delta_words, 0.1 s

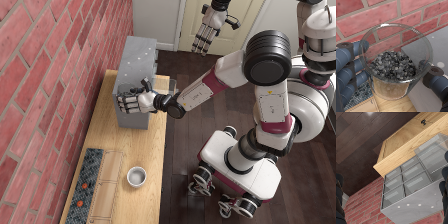R 215 539 702, 0 100 0, -59 0 -81, 126, tips 0 -75 145, 23 74 147, 0 74 147, -23 74 147. L -99 676 505, -82 39 41, 51 21 83, 64, tips 0 43 145, 23 -36 146, 0 -38 147, -23 -38 147. Camera 1040, 8 84 54, 100 -9 0

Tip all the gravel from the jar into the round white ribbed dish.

R right 0 L left 1 down 20 near 40 tipnear 4 cw 3 tipleft 4 close 15t500465490i500520496m500522496r500522496
